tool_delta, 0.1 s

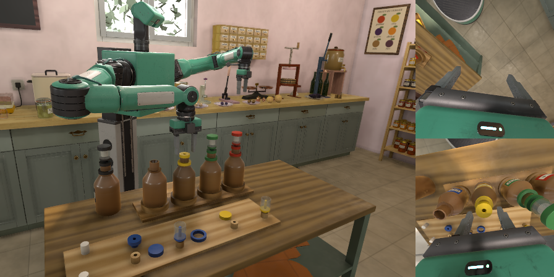R -70 353 973, 0 100 0, 85 0 52, 57. L 206 197 1582, 0 100 0, 41 0 91, 110. Base. Camera 578, 1 30 95, 100 -4 0

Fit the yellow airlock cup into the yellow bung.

R479517480500500500500 L500500500500500500500 B500500500
